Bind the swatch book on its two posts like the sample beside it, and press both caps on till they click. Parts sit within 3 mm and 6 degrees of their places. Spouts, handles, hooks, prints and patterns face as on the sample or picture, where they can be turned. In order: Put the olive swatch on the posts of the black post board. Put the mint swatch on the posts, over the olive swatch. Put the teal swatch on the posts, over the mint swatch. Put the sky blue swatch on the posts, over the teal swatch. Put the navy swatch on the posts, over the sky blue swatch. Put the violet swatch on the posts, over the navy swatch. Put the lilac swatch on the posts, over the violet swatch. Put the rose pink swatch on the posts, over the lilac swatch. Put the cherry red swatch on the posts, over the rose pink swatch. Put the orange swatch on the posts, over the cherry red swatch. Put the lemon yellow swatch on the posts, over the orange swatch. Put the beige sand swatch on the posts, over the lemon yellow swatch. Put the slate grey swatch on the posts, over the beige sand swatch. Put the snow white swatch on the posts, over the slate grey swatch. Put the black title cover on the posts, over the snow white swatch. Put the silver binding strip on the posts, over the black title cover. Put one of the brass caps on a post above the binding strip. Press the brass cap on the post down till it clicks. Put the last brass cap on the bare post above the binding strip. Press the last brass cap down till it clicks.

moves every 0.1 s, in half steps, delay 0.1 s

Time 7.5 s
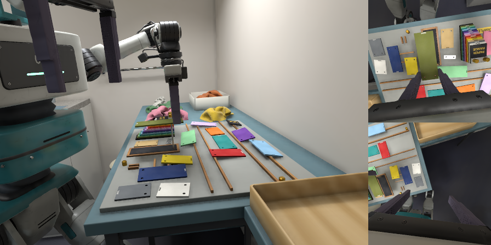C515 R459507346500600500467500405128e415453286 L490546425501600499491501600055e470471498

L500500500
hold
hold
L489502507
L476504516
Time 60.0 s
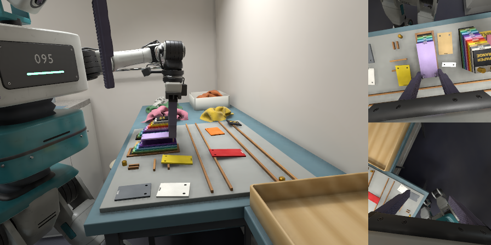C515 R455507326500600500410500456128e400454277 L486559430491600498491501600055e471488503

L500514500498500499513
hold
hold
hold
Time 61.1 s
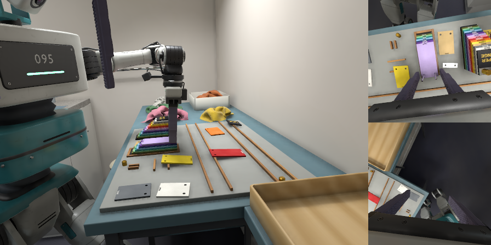C515 R455508326500600500410500456128e400454277 L486560430491600498491502600068e471489503

L500400512e491472504
L493414545501500498500e468484527
L489442581
L488474606502502497500
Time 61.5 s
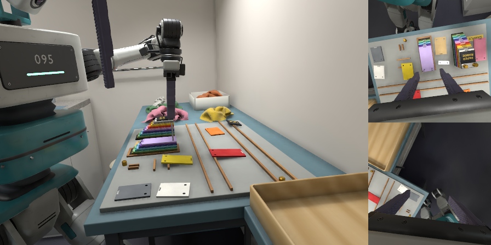C515 R455507325500600500410500456128e400454277 L485540434493600498491502600068e467483506

L488498616502502497500
L487508617502502497500
L486510619502502497500
L488508620503502495500
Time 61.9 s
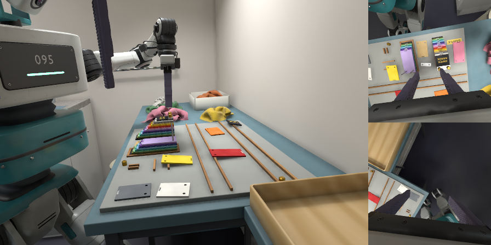C515 R455507326500600500410500456128e400454277 L482537458495600498493502600068e448492521

L488512620503502495500
L487524615
L488540606504500498500e403512515
L493570571504500498500e416482509
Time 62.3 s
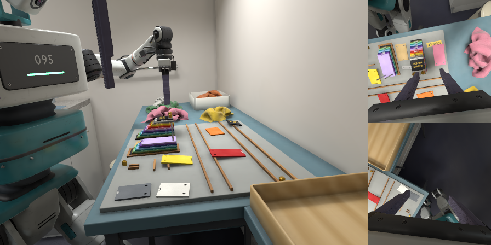C515 R455507326500600500410500456128e400454277 L479540484499600498494502600068e426503528

L495594537e437476505
L499588513e466484502
L500564504e483496501
L502532501
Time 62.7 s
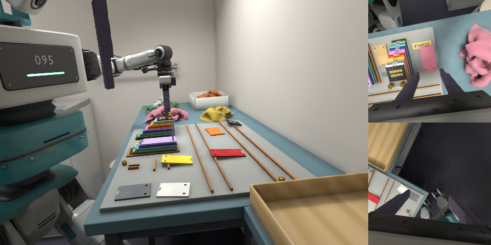C515 R455508326500600500410500456128e400455277 L478558494499600499494501600068e412499529

L500510500501500498500
hold
hold
hold
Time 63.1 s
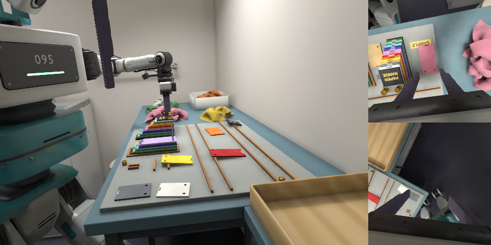C515 R455507326500600500410500456128e400454277 L478562494500600500494500600068e412499529

L497522501
L497542501500502500500
L498538499
L500524500
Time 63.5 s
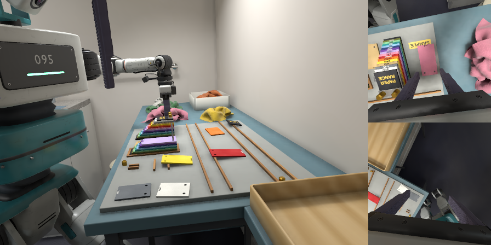C515 R455507326500600500410500456128e400454277 L478567494500600500495500600068e411499529

L500512500
L500506500
hold
hold
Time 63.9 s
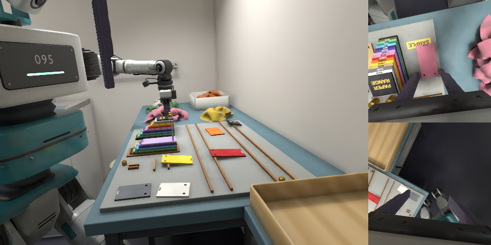C515 R455507326500600500410500456128e400454277 L478571494500600500495500600068e411498529

L500502500500500500479
hold
hold
hold
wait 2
